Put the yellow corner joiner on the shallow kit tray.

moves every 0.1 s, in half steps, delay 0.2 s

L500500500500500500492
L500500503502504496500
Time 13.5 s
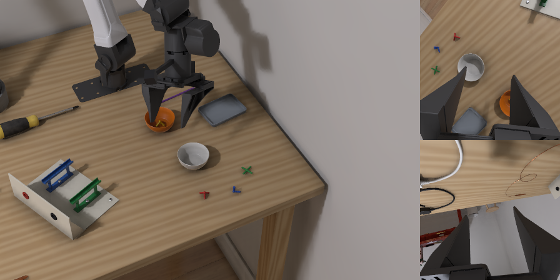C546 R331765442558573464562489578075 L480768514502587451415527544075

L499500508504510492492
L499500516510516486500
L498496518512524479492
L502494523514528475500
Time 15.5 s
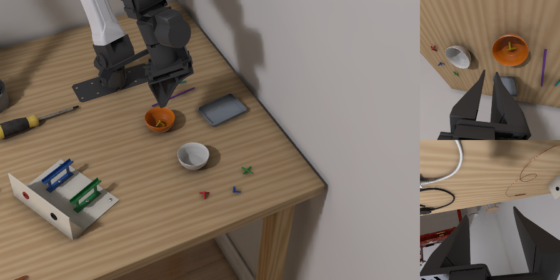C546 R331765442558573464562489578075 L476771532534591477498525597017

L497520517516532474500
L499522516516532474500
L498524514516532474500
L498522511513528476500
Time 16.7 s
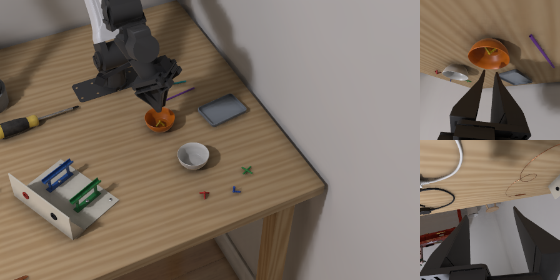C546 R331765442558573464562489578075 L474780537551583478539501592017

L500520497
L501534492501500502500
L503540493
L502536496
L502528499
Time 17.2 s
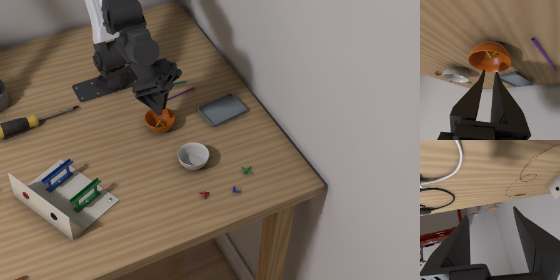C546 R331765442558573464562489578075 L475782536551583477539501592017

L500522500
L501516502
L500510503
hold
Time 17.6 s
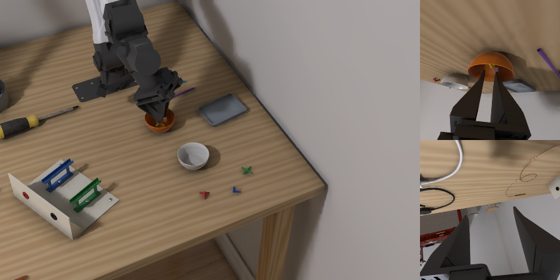C546 R331765442558573464562489578075 L475787536551583478539501592017

hold
L501512502
L504516502
L504518502
L503516500
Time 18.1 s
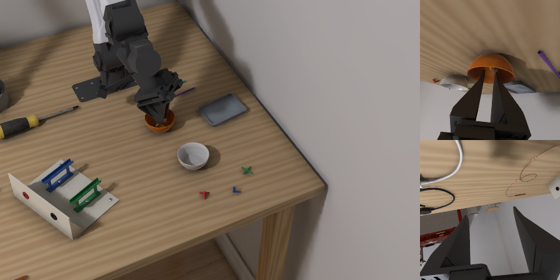C546 R331765442558573464562489578075 L475788536551583478539501592017

hold
hold
hold
L500506503501500502497
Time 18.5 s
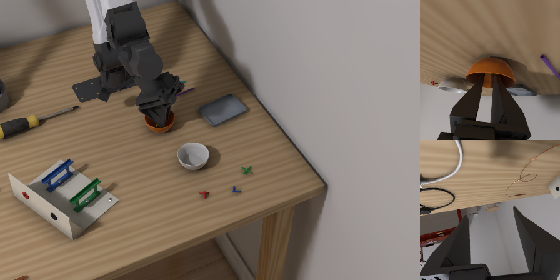C546 R331765442558573464562489578075 L476790535551583478538501592017

L500506503501500502496
hold
L498506501500502500497
hold
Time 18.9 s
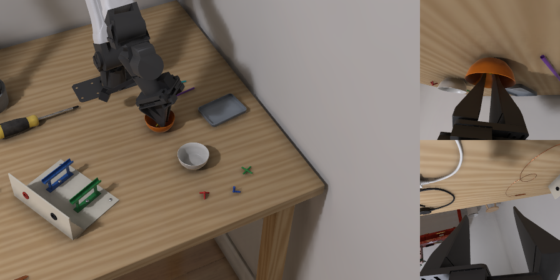C546 R331765442558573464562489578075 L476790536551583478538501592013

L498504501500500500497
hold
hold
L501496502
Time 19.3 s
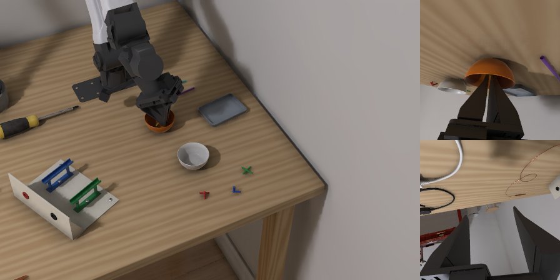C546 R331765442558573464562489578075 L476790535551583478539501592005

L500486500
L500472500
L505456497
L509448496
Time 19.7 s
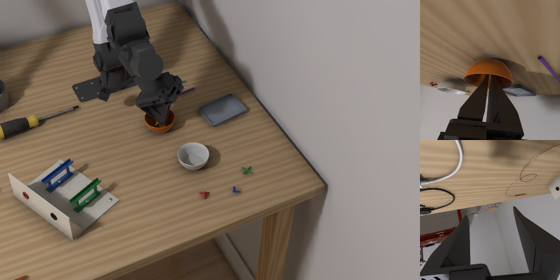C546 R331765442558573464562489578075 L476790536551583479538500592005

L512450499
L511462502
L507476503
hold
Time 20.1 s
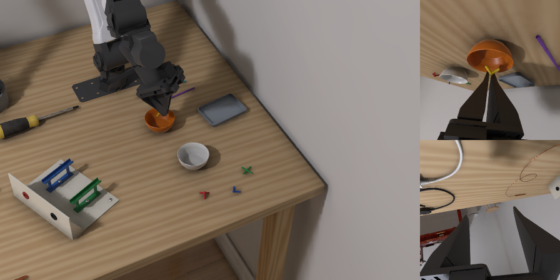C546 R331765442558573464562489578075 L477782536551583478538501592005

L502492499
hold
L510492500
L526490509499500498500
L549486515498500497500
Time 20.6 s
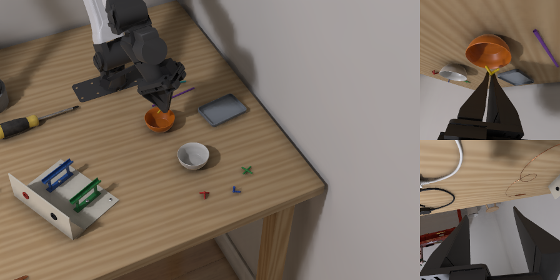C546 R331765442558573464562489578075 L478781537551583479538500592005

L575482516495500493500
L594484520494502492500
L604490523494502492500
L606498526494502492500
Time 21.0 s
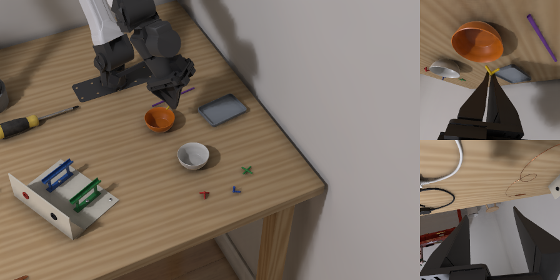C546 R331765442558573464562489578075 L485780540552583479538500593005

L600508525494500492500
L585520524495500493500
L559530518498500497500
L535532512
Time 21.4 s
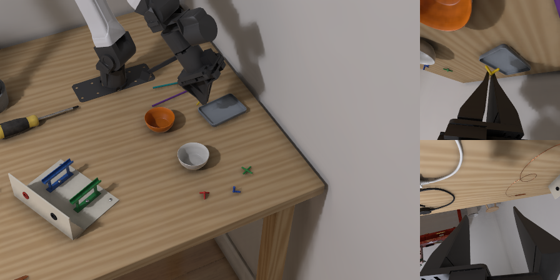C546 R331765442558573464562489578075 L503780545555580476539501592005

L517530507500500500500
L503526505
hold
hold
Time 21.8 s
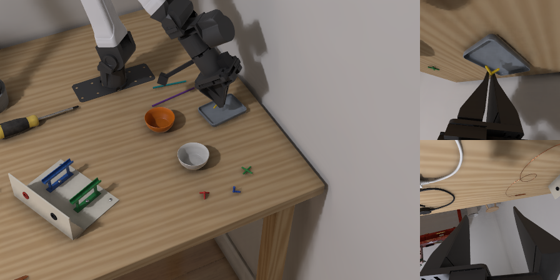C546 R331765442558573464562489578075 L511785547557578475539501592005

hold
L501516504
L503524505
L503526505
